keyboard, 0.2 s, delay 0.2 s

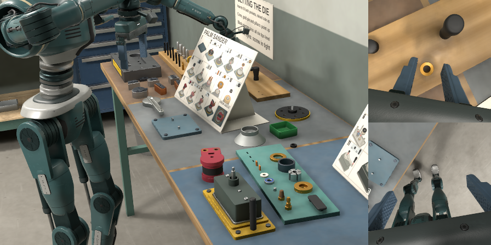R -180 503 1701, 0 100 0, -41 0 -91, 110. L 194 771 2388, 39 91 -15, -37 0 -93, 38. Base. Camera 832, -2 39 92, 100 6 0

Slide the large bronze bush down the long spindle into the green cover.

L> f6
